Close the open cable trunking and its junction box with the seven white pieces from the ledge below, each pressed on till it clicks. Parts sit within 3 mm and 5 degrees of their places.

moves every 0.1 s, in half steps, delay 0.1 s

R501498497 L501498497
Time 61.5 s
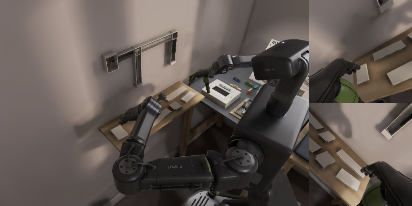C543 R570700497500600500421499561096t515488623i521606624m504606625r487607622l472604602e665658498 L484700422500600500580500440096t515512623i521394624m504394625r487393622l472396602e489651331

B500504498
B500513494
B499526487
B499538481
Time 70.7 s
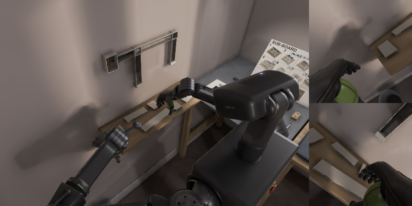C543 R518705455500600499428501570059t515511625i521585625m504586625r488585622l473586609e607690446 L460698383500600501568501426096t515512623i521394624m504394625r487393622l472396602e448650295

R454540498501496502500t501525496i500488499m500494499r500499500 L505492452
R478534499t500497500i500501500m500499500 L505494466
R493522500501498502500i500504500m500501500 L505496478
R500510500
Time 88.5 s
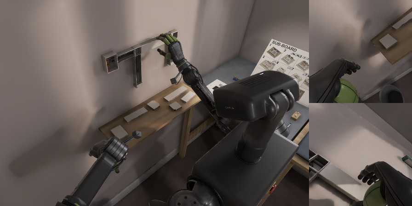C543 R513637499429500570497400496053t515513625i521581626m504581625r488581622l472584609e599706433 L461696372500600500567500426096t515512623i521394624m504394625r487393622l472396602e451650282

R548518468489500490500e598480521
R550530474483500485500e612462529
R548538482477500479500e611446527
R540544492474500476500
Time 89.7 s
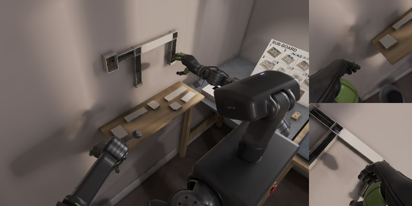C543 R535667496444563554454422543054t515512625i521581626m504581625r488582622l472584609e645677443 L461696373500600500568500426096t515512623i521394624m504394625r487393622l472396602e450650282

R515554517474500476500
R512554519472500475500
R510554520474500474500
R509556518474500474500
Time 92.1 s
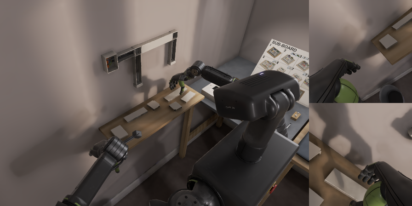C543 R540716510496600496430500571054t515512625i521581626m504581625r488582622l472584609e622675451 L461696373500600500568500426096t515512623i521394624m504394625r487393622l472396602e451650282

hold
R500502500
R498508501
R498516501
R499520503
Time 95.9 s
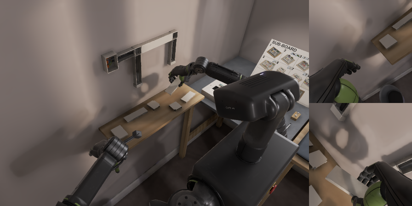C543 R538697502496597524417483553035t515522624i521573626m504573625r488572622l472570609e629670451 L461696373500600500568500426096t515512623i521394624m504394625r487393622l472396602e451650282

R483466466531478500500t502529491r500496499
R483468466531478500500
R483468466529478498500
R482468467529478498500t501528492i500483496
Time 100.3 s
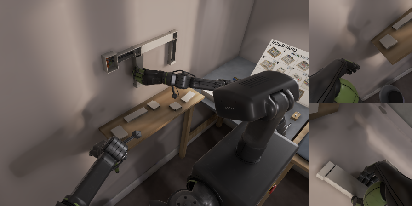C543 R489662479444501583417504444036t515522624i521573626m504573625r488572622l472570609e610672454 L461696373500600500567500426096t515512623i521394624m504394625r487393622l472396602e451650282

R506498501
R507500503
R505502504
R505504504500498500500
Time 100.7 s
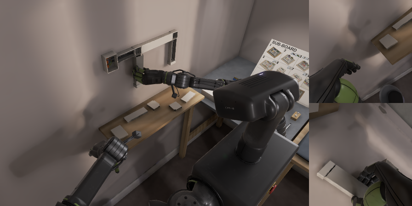C543 R489662479443500582418504443035t515522624i521573626m504573625r488572621l472570609e610672454 L461696372500600500568500426096t515512623i521394624m504394625r487393622l472396602e451650282

R505506504499496498500
R503504505498492497500
R501502506497488495500
R501500509495486496500
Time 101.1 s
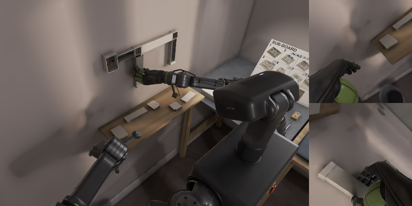C543 R489662479440501580420505440035t515522624i521573626m504573625r488572621l472570609e611670454 L461696372500600500568500426096t515512623i521394624m504394625r487393622l472396602e451650282

R498500508495486496500
R496498509496490498500
hold
R500498504499498498500
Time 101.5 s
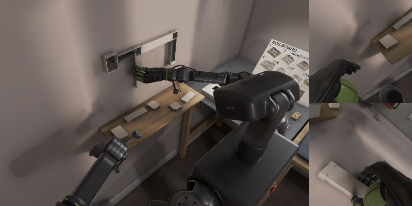C543 R488662481433505574426504433035t515522624i521573625m504573625r488572621l472570609e613661456 L461696372500600500567500426096t515512623i521394624m504394625r487393622l472396602e450650282

Rt502528491i499483496
hold
hold
R495498508t503529491
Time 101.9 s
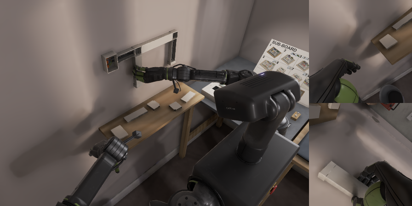C543 R488662481432506573427505432035t515522624i521573625m504573625r488572621l472570609e613659456 L461696372500600500567500426096t515512623i521394624m504394625r487393622l472396602e451650282

R489498512
R485498517
R482498521
R480500524t502531490
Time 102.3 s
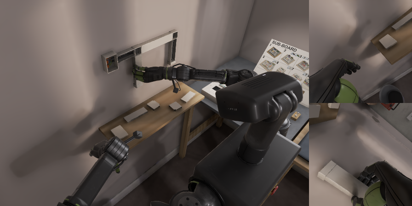C543 R488662481432506573427505432035t516522624i521573625m504572624r488572621l472570609e612658456 L462696372499600501567501426096t515512623i521394624m504394625r487393622l472396602e451650282

R479500527t502532489i500482495m500493498
R479500527t503533488m500492498
R480500524t503534488i499481495
R487500517t503537487i499480495m500492499
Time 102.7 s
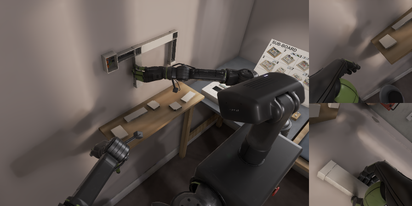C543 R487662481432506573427505432035t516522624i521572625m504572624r488572621l472570609e611657456 L462696372499600501567501426096t515512623i521394624m504394625r487393622l472396602e451650282

R495500510t503540485i499479495m500491499r500496499
R499500503m500491498
R503500498t504539485
R504498495t503536487i500480495
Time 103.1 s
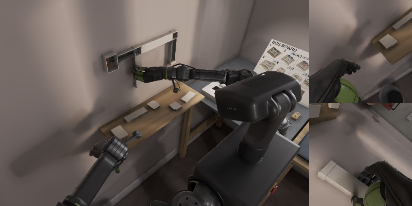C543 R488662481432506573427505432035t515522624i521572625m504572624r487572621l472570609e612658456 L461696372500600500568500426096t515512623i521394624m504394625r487393622l472396602e450650282

R504498495t503533489i500481495m501492498
Rt503530490i500483496m501493498r500497500
Rt502528491i499484496
Rt502526492i499485496m500494498
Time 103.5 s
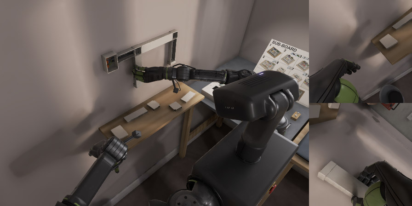C543 R488662481432506573427505432035t515522624i521573625m504572625r487572622l472570609e613659456 L461696373500600500568500426096t515512623i521394624m504394625r487393622l472396602e450650282

Rt502525493i499486497m500494499
Rt502519495i500489498m500495499
Rt500507499i500496500m500498500r500499500
Rt500499500i500501500m500501500r500501500l500501500
Rt500497500i500503500m500503500r500503500l500504500
Rt500496500i500505500m500505500r500505500l500506500
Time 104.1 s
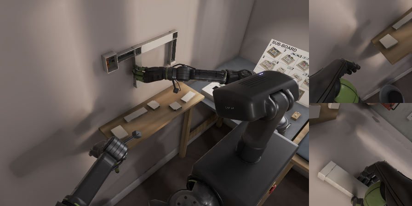C543 R488662481432506573427505432038t515520624i521574626m504573625r487573622l472570609e613659456 L461696372500600500568500426096t515512623i521394624m504394625r487393622l472396602e451650282

R503498498t500494500i500505500m500506500r500505500l500509500
Rt500496500i500502500m500502500
Rt500499500i500499500m500499500r500501500
hold
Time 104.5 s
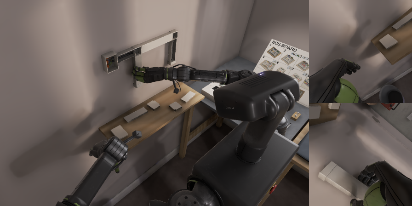C543 R488662481433506574427505432049t515515624i521579626m504579625r487578622l472579610e613659456 L461696373500600500568500426096t515512623i521394624m504394625r487393622l472396602e451650282

R504496495
R509498492t500497500i500504500m500504500r500504500l500504500
R519498486500502500500
R528498480496504500500t500497500
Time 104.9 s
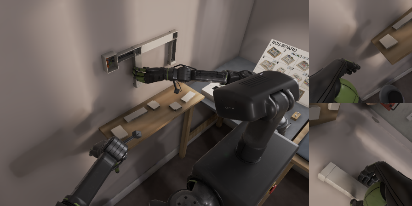C543 R489662480433506574427505432050t515514624i521579626m504579625r487580622l472582610e614660456 L461696373500600500568500426096t515512623i521394624m504394625r487393622l472396602e451650282

R537502479488508500500
R545506481483512499500
R550508490477516500500
R551510499474518500500
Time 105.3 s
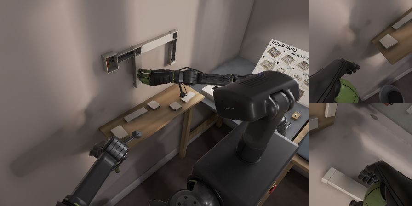C543 R497664476438513577422498437054t515512624i521581626m504581625r487582622l472584610e620664455 L461696373500600500567500426096t515512623i521394624m504394625r487393622l472396602e451650282

R551514506470520497500
R551516510468522499500
R551518513468522499500
R548518517469520500500
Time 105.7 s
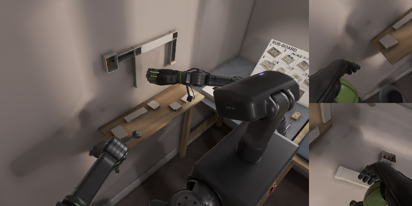C543 R509668477450532581413486452054t515512624i521581626m504581625r487582622l472584610e627667453 L461696373500600500568500426096t515512623i521394624m504394625r487393622l472396602e451650282

R548518520471520499500
R548520520470522497500
R546520521468522499500
R544520522468520499500
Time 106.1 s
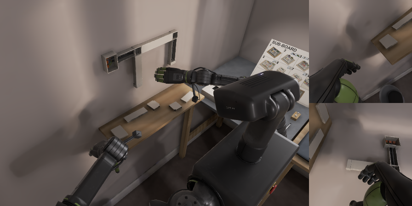C543 R520673482463550578407477471054t515512624i521581626m504581625r487582622l472584610e633667451 L461696373500600500568500426096t515512623i521394624m504394625r487393622l472396602e451650282

R544522522470520497500
R544522525471522499500
R544524525469522500500
R542524526468520499500
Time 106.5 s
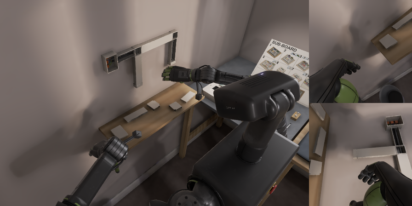C543 R530679486474567570404472491054t515512624i521581626m504581625r487582622l472584610e639665449 L461696373500600500568500426096t515512623i521394624m504394625r487393622l472396602e451650282

R542526526470520497500
R541526524471522499500
R541530524470522497500
R539530525468520499500
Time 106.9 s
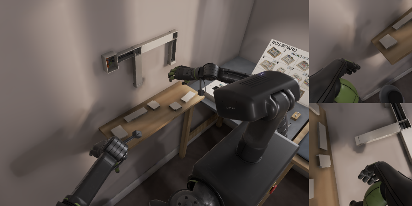C543 R539686491484582555405473513054t515512624i521581626m504581625r487582622l472584610e643664448 L461696373500600500568500426096t515512623i521394624m504394625r487393622l472396602e451650282

R538530526469520500500
R538532526471522499500
R535534525470522497500
R534538524468520499500
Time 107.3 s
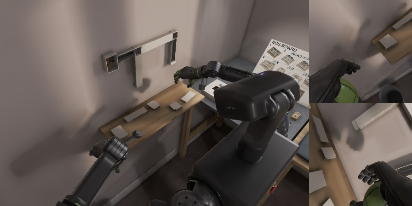C543 R547694496492593537408479533054t515512624i521581626m504581625r487582622l472584610e645663447 L461696373500600500568500426096t515512623i521394624m504394625r487393622l472396602e451650282

R531540523469520500500
R531542523471520499500
R526544519470520497500
R522546517470520497500
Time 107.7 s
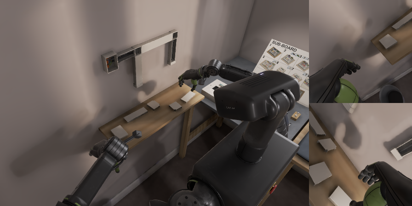C543 R554704501496599515414488550054t515512624i521581626m504581625r487582622l472584610e644664447 L461696373500600500567500426096t515512623i521394624m504394625r487393622l472396602e451650282

R517546513476518499500
R513542509481514500500
R508530505487510499500
R504518502493506500500
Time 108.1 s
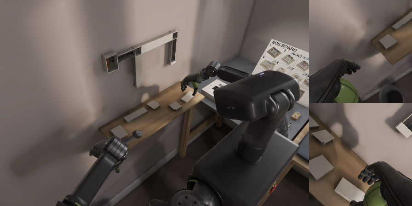C543 R558714503497600498421499562054t515512624i521581626m504581625r487582622l472584610e642667447 L461696373500600500567500426096t515512623i521394624m504394625r487393622l472396602e451650282

R502506499
hold
hold
hold
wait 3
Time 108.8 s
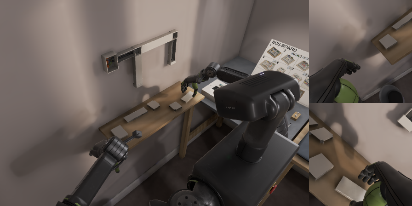C543 R558715503497600496422500563054t515512624i521581626m504581625r487582622l472584610e641668447 L461696373500600500568500426096t515512623i521394624m504394625r487393622l472396602e451650282

R499496498
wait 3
R501504497
R501510497
R501518497
R501522497
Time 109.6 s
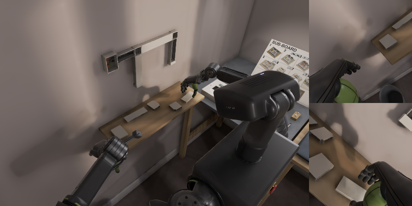C543 R558717503497600496422500563054t515512624i521581626m504581625r487582622l472584610e641668447 L461696373500600500568500426096t515512623i521394624m504394625r487393622l472396602e451650282

R501520497
R501514497
R501508497
R501504497
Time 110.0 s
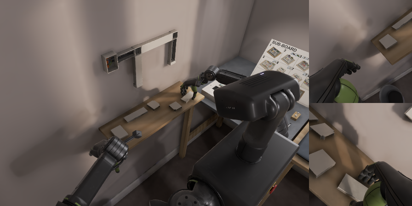C543 R558721503497600496422500563054t515512624i521581626m504581625r487582622l472584610e641670447 L461696373500600500568500426096t515512623i521394624m504394625r487393622l472396602e451650282

hold
hold
Rt500507500i500494500m500494500r500494500l500495500
Rt500513500i500488500m500488500r500488500l500489500
Ri500488500r500488500l500490500
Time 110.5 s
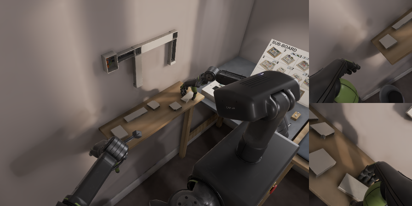C543 R558722503497600496422500563052t515514624i521580626m504581625r487581622l472582610e641670447 L461696373500600500568500426096t515512623i521394624m504394625r487393622l472396602e451650282

Rt500506499i500497499m500499500r500495500
Rt502522494i500490497m501498499r501496499
R502500499t504538486i500482495m501494498r501496499
Rt504543482i500477493m501490497r501493498
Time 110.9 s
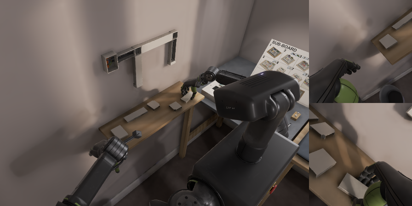C543 R558722503497600496422500563037t515521624i521573625m504573625r487572622l472573610e641670447 L461696373500600500568500426096t515512623i521394624m504394625r487393622l472396602e451650282

R501494497i499476493
R501488497t503542482i499473492m500487497l500497500
R500474500t502540483i499474492
R500462500t502537485i500476493m500489497r500494498e500482504
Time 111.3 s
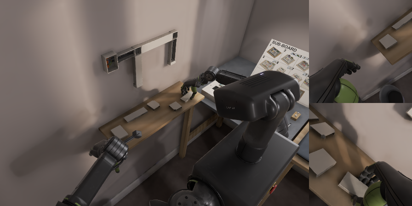C543 R558721503497600496422500563035t517524624i520574625m504573625r488572622l472572610e641670447 L461696373500600500568500426096t515512623i521394624m504394625r487393622l472396602e450650282

R501460497t501533488i500480495m500491498r500495499
R501468497t500530490i500482496m500492498r500496499
R501482497t500527491i500483496m501493498
Rt499525492i500484496
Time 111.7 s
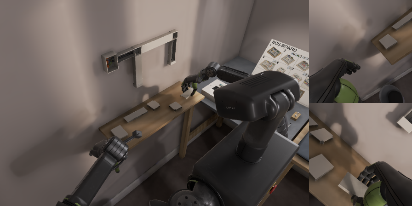C543 R558714503497600496422500563035t516523624i521574625m504573625r487572622l472570610e641667448 L461696373500600500567500426096t515512623i521394624m504394625r487393622l472396602e451650282

R502496499t499524493r501496499
Rt499523493m500493498
R501494497t500525492
R497484495502502503500t500527492
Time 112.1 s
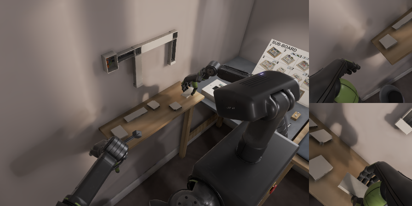C543 R558713503497600496422500563036t516522624i521573625m504573625r488572622l472570610e641666448 L461696373500600500568500426096t515512623i521394624m504394625r487393622l472396602e451650282

R496470493506502506500t501530490i499482496m500492498
R489450486512500511500t501533488i499481495m500491497r500495499
R481434477516500518500
R474424469521500522500t501533489
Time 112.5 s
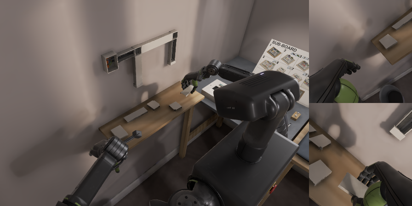C543 R556707502492600501423493563035t516523624i521573625m504573625r488572622l472570610e644665447 L461696373500600500568500426096t515512623i521394624m504394625r487393622l472396602e451650282

R465422463525502525500t501532489
R457424458526502526500
R454426456524500527500t501531490i500482496m500492498
R451432455524500527500t500530490
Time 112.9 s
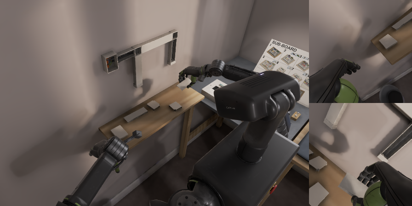C543 R548691496475595519427469561035t516523624i521573625m504573625r487572622l472570610e649662445 L461696373500600500568500426096t515512623i521394624m504394625r487393622l472396602e451650282

R448434455526502526500t500529491i500483496
R446436451526502526500t500528491m501493498r500496499
R444438452526500526500i499484496
R443440453526500526500t500527492
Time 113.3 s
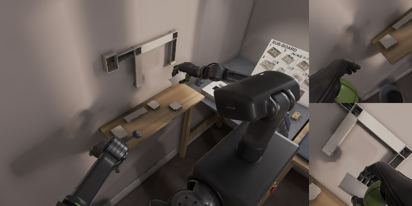C543 R536677487458583536436444553035t515522624i521573625m504573625r487572622l472570610e647665445 L461696373500600500568500426096t515512623i521394624m504394625r487393622l472396602e451650282

R443442453526502526500
R440444453527502528500e439546512
R439444455527502528500t501527492
R439444455526500526500
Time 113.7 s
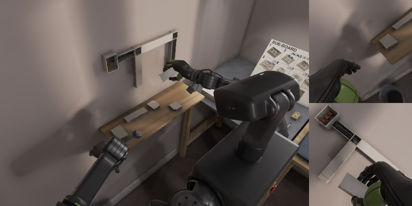C543 R522664478444565551449424540036t515522624i521573625m504573625r487572622l472570610e636674448 L461696373500600500568500426096t515512623i521394624m504394625r487393622l472396602e451650282

R436446455526500526500
R436448458527502528500t501529491i500483496
R432450460527502528500e405546488
R431452461526502526500e407538483
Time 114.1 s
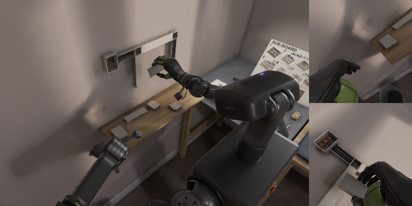C543 R508652470434542562466409524035t515522624i521573625m504573625r487572622l472570610e617685448 L461696373500600500567500426096t515512623i521394624m504394625r487393622l472396602e451650282

R431452465526502526500e405534477
R431456472526502526500e411530471
R433460480525500525500e417524469
R441466489520500521500e432514474
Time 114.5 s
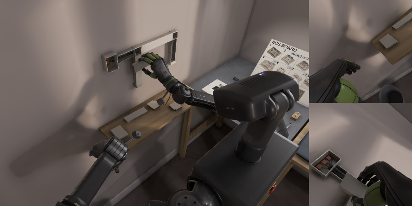C543 R491641463429516569484402506035t515522624i521573625m504573625r487572622l472570610e597692444 L461696372500600500568500426096t515512623i521394624m504394625r487393622l472396602e450650282

R454478498514500515500
R471484502508500509500
R484492505505500504500
R496496505
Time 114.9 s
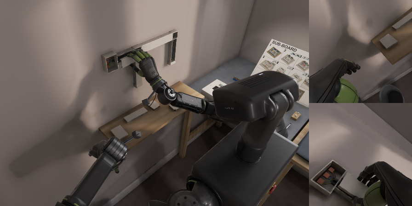C543 R480636462428500570494400495035t515522624i521573625m504573625r487572622l472570610e585694440 L461696372500600500568500426096t515512623i521394624m504394625r487393622l472396602e451650282

R502496503501500502500
hold
R504498500
hold
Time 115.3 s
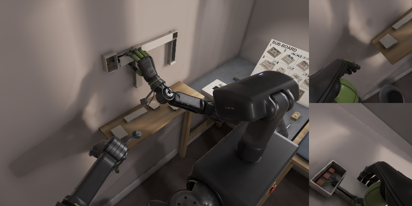C543 R479635463428499570495400493035t515522624i521573625m504573625r487572622l472570610e584694439 L461696372500600500567500426096t515512623i521394624m504394625r487393622l472396602e451650282

hold
hold
R508500502
hold
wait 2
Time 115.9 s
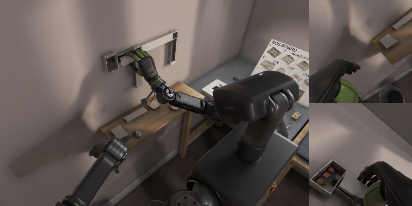C543 R480636463429499570495400493035t515522624i521573625m504573625r487572622l472570610e585694440 L461696372500600500568500426096t515512623i521394624m504394625r487393622l472396602e451650282

R499494503492506498500
R495492508485510495500
R490490511483512492500t502528491i499484496m500492498
R485492514485512488500
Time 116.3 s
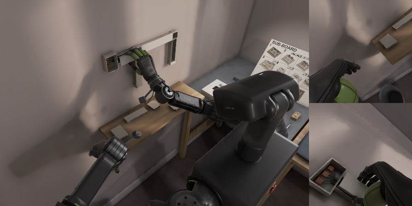C543 R479635464432506573493400501035t515522624i521573625m504573625r487572622l472570610e582693439 L461696372500600500568500426096t515512623i521394624m504394625r487393622l472396602e451650282

R487496513490508492500
R495498510
R499500506t502529491i500483496
R501500502t502530491
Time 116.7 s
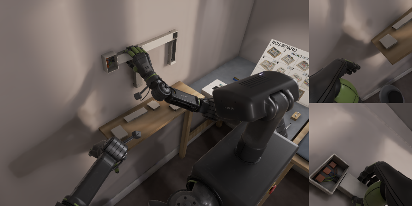C543 R476635467436513576488401507035t515522624i520573625m504573625r487572622l472570610e577691439 L461696372500600500568500426096t515512623i521394624m504394625r487393622l472396602e451650282

R501504502r501496499
R501504502
R499502498
R498502497t502528491
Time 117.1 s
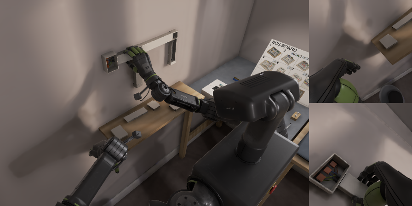C543 R476636467436513576489401507035t515523624i521573625m504573625r488572622l472570610e577691438 L461696372500600500567500426096t515512623i521394624m504394625r487393622l472396602e451650282

R496502498504496502500
R496502498506494506500
R498502504510492508500e509504504
R497502507511490510500t502527492i500484496
